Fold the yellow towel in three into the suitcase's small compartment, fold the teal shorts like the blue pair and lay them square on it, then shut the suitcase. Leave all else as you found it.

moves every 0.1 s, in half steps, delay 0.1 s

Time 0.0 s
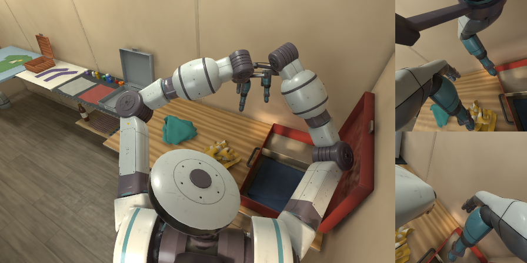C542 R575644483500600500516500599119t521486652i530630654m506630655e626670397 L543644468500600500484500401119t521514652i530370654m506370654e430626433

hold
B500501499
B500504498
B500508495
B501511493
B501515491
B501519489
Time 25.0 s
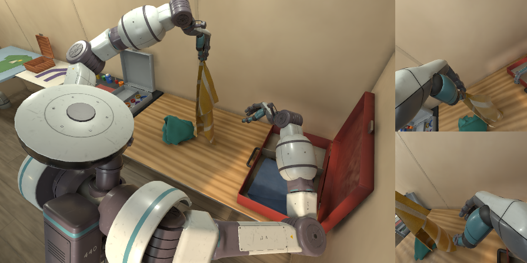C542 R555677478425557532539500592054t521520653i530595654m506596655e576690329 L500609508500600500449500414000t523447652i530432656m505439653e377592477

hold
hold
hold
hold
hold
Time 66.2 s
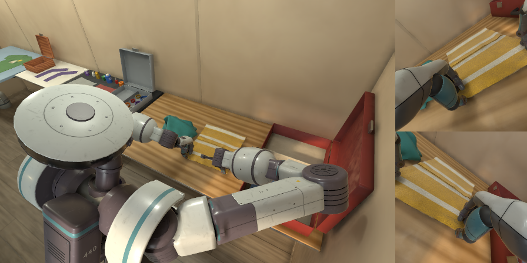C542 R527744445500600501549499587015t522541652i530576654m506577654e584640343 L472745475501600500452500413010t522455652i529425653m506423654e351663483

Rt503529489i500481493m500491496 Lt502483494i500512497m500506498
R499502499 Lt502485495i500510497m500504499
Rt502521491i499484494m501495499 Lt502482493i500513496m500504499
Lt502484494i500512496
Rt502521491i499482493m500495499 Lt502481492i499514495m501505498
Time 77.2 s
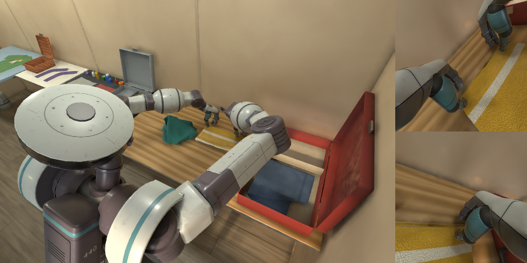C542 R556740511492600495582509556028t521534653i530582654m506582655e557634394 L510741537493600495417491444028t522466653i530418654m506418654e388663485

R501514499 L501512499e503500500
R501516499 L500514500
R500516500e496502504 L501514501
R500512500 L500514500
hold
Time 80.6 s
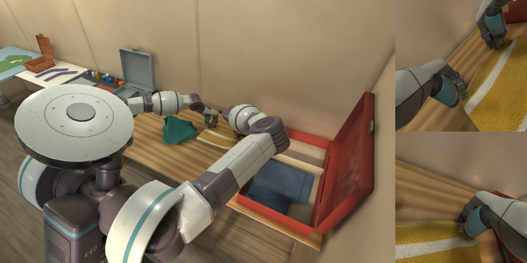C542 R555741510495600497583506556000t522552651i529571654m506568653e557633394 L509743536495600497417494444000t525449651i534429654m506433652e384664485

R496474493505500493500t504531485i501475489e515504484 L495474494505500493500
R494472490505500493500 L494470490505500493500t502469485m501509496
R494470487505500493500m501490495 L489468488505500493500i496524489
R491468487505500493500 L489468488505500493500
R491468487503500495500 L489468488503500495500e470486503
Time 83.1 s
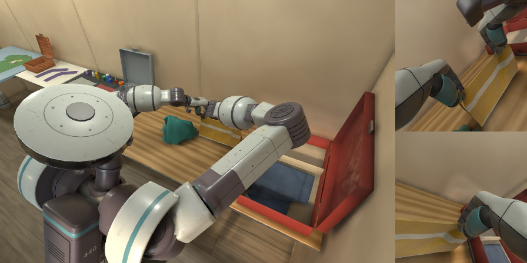C542 R545705493521597508581478554000t521552651i525571654m505568653e562610381 L499706519518597513419522445000t524448651i526427655m506436652e353654485

R495456491496502493500 L492454491502500496500e483480499
R492454491496500493500 L492454491502500496500e486476499
R493450493499500493500 L492450491503500497500
R498452494499502496500 L495452494
R501448499497502497500 L499446499
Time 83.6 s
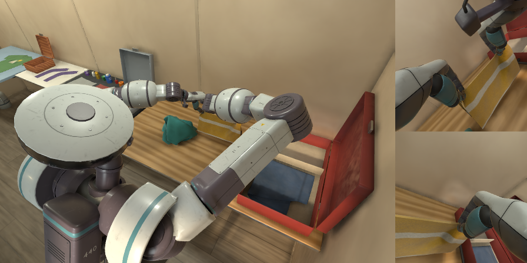C542 R543691490527596506580474554000t521552651i525571654m505568653e560601379 L497692516521597515420526446000t524448651i526427655m506436652e350649485

R501448501496502498500e492472494 L500446500
R501448501496502498500e491468492 L499448501
R501446501e491470492 L499444501
R500450500496500498500 L499448501
R503468500 L499466501
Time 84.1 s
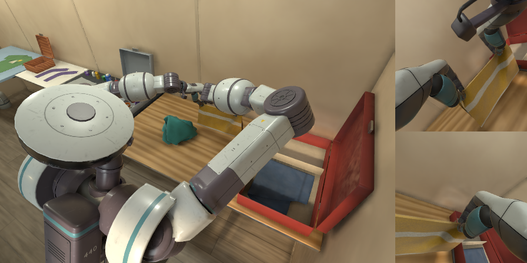C542 R543677490529596503580474554000t521552651i525571654m505568653e558594377 L498678516521597515420526446000t524448651i526427655m506436652e351642485

hold
R504500502
hold
hold
hold
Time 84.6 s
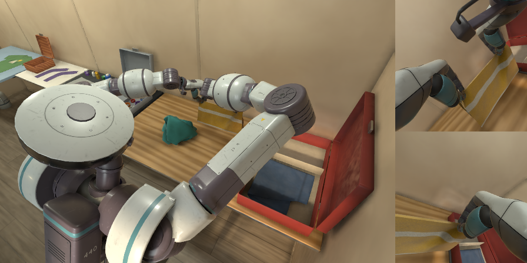C542 R543676490529596503580474554000t521552651i525571654m505568653e558593377 L498677517521597515420526446000t524448651i526427655m506436652e351642485

B501502498
B503506494
R501502501 B506511488
B508516483
B510520479
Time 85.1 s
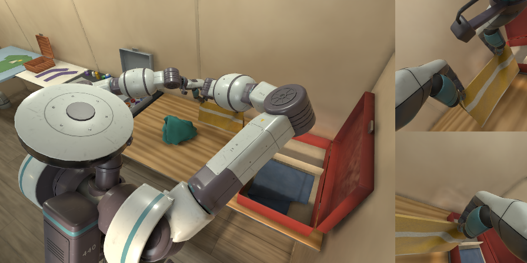C542 R546675490529596502582474552000t521552651i525571654m505568653e557593376 L501677517522597514418526449000t524448651i526427655m506436652e353642491

B513524475
L499500501 B515527471
B516530468
B517533465
B519535463
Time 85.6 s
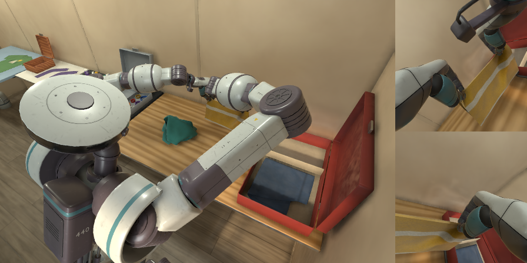C542 R554675489529596499586474543000t521552651i525571654m505568653e553593374 L512677521523597512414526457000t524448651i526427655m506436652e364642512

B519535462
B520536462
B520536462
B519535462
B518534463
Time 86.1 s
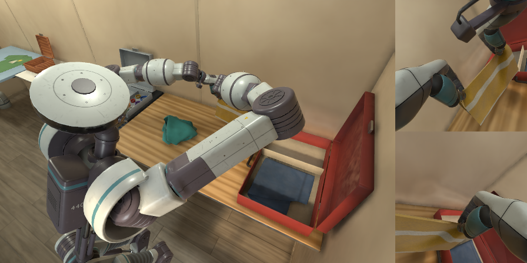C542 R565675487529596495592474531000t520552651i525570654m505568653e548593373 L529677524525597508408526470000t524448651i526427655m506436652e381642537

B517532465
B516530468
B515527472
B513524475
B510520479
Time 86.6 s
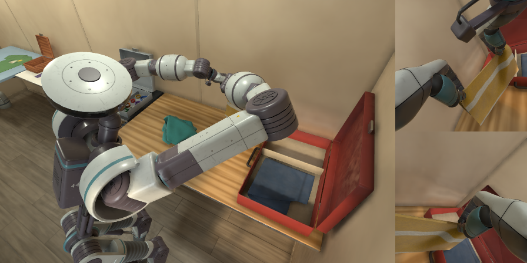C542 R575676483528596491595474518000t520552651i525570654m505568653e544593373 L544677525525597505405526482000t525448651i525427655m506437652e397642555

B508515484
B505510489
B503506493
hold
hold
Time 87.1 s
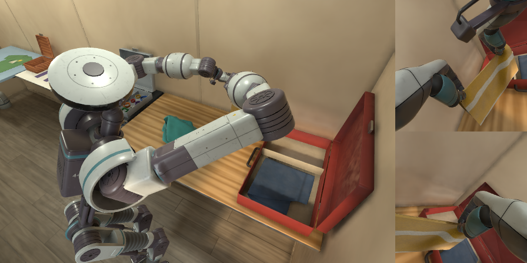C542 R578676481527596490596474514000t520552651i525570654m505568653e543593372 L549677525526597504404526486000t525448651i525427655m506437652e403642560

hold
R500500500 L500500500
hold
hold
hold
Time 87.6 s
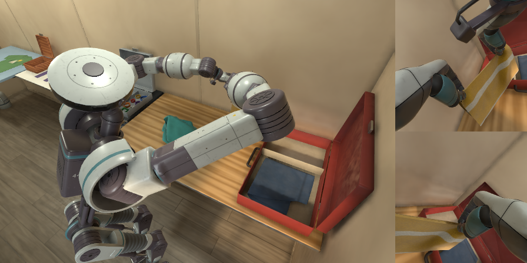C542 R578675481527596490596474514000t520552651i525570654m505568653e543593372 L549677524526597504404526486000t525448651i525427655m506437652e403642560

hold
hold
hold
hold
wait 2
R513500494500498500500 L509500492500498500500
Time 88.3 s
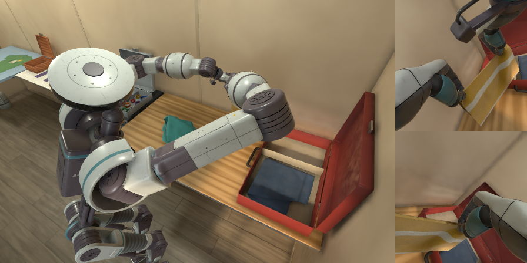C542 R578676481527596490596474514000t520552651i525570654m505568653e543593372 L549677524526597504404526486000t525448651i525427655m506437652e403642560

R526502487500496500500 L518502484500496500500
R537504481500494500500 L526504475500494500500
R541506480500492500500 L529504472500492500500
R542504478500492500500e505504466 L530502471500492500500
R545504479500492500500e505506466 L533502471500492500500
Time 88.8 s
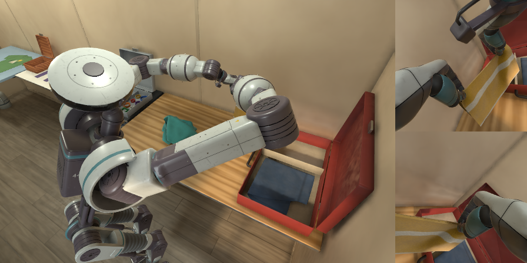C542 R587676477528596491595474520000t520552651i525570654m505568653e544595365 L556677518525597505405526480000t525448651i525427655m506437652e412643557

R549502477501492501500e506510462 L534502469500490500500
R554506473501490501500e508516461 L537504464500490500500
R560504471501490499500e507514459 L540504461501490499500
R560506471501490499500e505514461 L542506460501490499500
R561504470501488499500e505516461 L543504459500488500500
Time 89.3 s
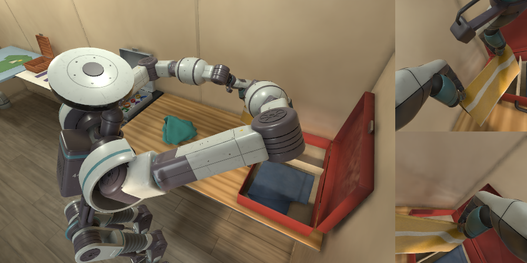C542 R602677471528596494592475528000t520552651i525570654m505568653e546598355 L566678509525597507408526472000t524448651i525427655m506436652e426643552

R561506470500488500500e511534455 L545504457500488500500e560496468
R563506471500488500500e514548453 L546502456500488500500e562494464
R564506470501488499500e509540459 L546504456500488500500e562498461
R564508470501488499500e503524465 L545506454501488499500e560500460
R563504471501488499500e503516470 L545502457501488499500e561498457
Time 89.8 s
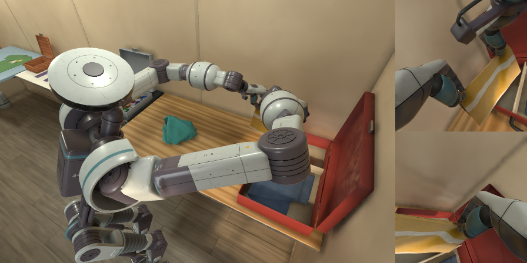C542 R618679463529596497589475538000t521552651i525570654m505567653e548607345 L579680497524597510411526461000t524448651i525427655m506436652e444643542

R560502471501488499500e501516475 L543502459500490500500e556498455
R558504472501490499500e501516477 L543504459500490500500e554500455
R558508472501490499500e501518480 L542506460501490499500e551500455
R555506475500490500500e501512486 L540504461501490499500
R551502476500490500500 L537502464500490500500
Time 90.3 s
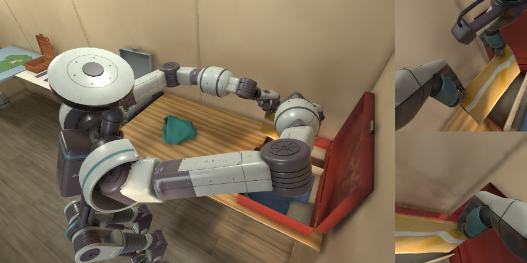C542 R634680456529596500585475547000t521552651i525570654m505567653e549610340 L591681486522597512415526453000t524448651i525427655m506436652e459642529

R545500479501492499500 L535502467500490500500
R542502481501492499500 L530502471501492499500
R539504481501492499500 L529502472501494499500
R534504484501494499500 L525502477500494500500
R528502486500496500500 L522502480500494500500e524494470
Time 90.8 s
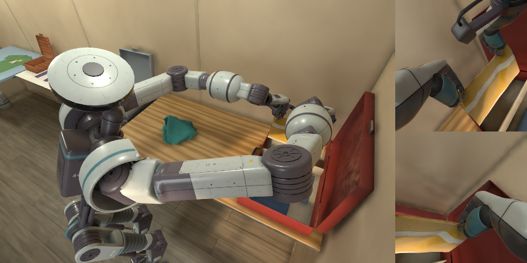C542 R645681451529596503581474553000t521552651i525570654m505567653e550614338 L601682478521597514419525446000t524448651i525427655m506436652e469643518

R517500493500496500500e499496501 L512500489
Re497492500
hold
hold
hold
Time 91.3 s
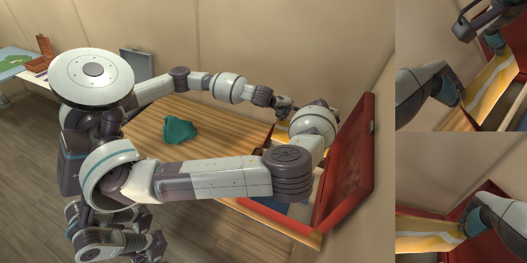C542 R646681451529596503580474554000t521552651i525570654m505567653e549613338 L601682477521597514420526446000t524448651i525427655m506436652e470642516

hold
hold
hold
hold
hold
hold
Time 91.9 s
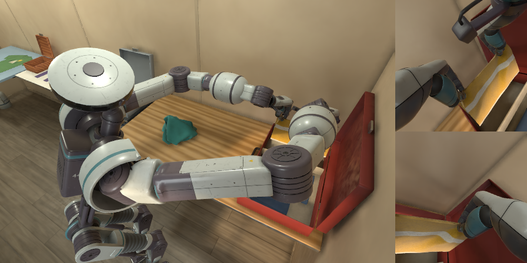C542 R647681451529596503580474554000t521552651i525570654m505567653e549614338 L602682477521597514420526446000t524448651i525427655m506436652e470642516

hold
R497510497 L496510498
R493520495 L492518497
R492526497 L490524498
R492524497 L492522497
R492524497 L490524495
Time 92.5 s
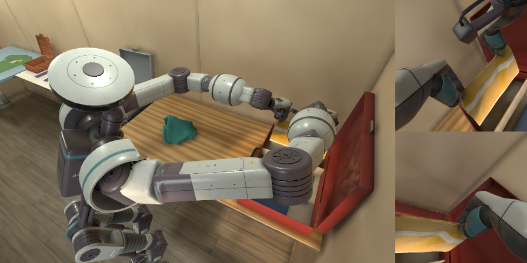C542 R645685450529596503580474554000t521552651i525570654m505567653e550616337 L600686476521597514420526446000t524448651i525427655m506436652e470645517

R493526495 L490524495
R495532497 L493530498
R497538497e503514503 L497538500e499514501
R500544497e505516506 L499544499
R500544497e504516504 L499542499
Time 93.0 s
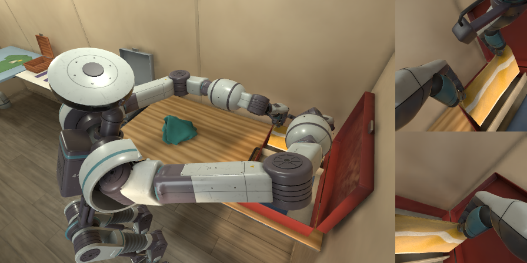C542 R644693449529596503580474554000t521552651i525570654m505567653e550619337 L599694476521597514420526446000t524448651i525427655m506436652e469649517

R500542497 L499542499
R499544499 L497542500
R504534504 L504530504501500499500
R506530510500500497500 L506530510
R509526513 L508526515500500497500
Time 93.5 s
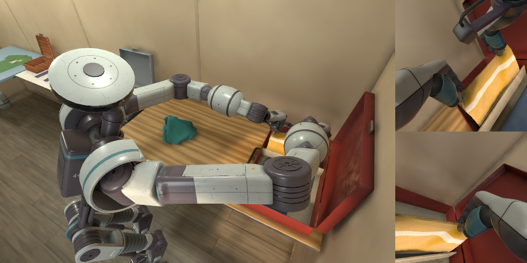C542 R644704450529596503580474554000t521552651i525570654m505567653e552625339 L599705476522596515420526446000t524448651i525427655m506436652e469655517

R509526516501500499500 L506526516
R512522519503500497500 L510526520502500496500e496510501
R514524522503500495500 L513524523e499506499
R517522525503500495500 L515522526503500497500e499508499
R514528525502500496500 L515524526503500495500e500512500
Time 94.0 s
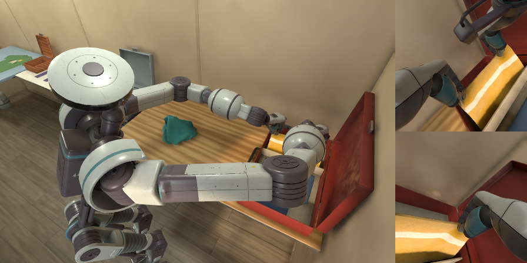C542 R648711456532595505579471554000t521552651i525570654m505567653e553630345 L603712482524596516420529447000t524448651i525427655m506436652e468658517

R517524525502500496500 L515522526503498495500
R517522525503500495500 L515522526502498496500
R517520525503500495500 L515522526503500495500
R516524524503500495500e502518533 L514524528
R516524524503500495500e501522528 L514524525503500495500
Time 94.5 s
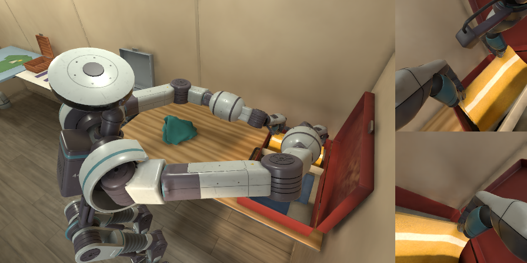C542 R652717462535594507578467553000t521552651i525570654m505567653e554636354 L606718488527594519422533447000t524448651i525427655m506436652e468662516

R513526521503500495500e500528521 L513524523503500495500
R512528519503500495500 L511528522503500495500
R514524519503502495500 L511526522503500495500
R513528521503502495500 L513528521503500495500
R514526522503500495500 L513526523503500495500
